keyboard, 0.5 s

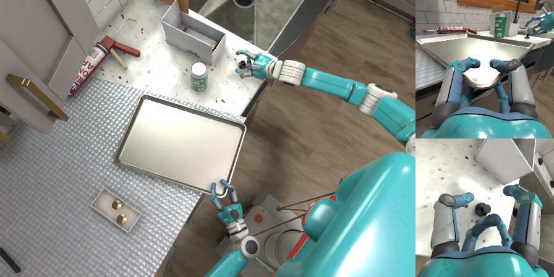R 146 1035 622, -62 60 51, 64 1 77, 53, tips 0 -33 123, 48 0 123, 0 34 124, 17 0 84. L 49 1054 184, -40 -4 92, 66 -71 26, 27, tips 0 20 123, 19 0 123, 0 -20 123, -20 0 123. Camera 1063, 1 95 31, 100 -1 0

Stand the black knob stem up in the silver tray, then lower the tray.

R> a1 f2 w1 L> f1 x24 thumb 0 -7 0 index -8 0 0 middle 0 6 0 ring 7 0 0
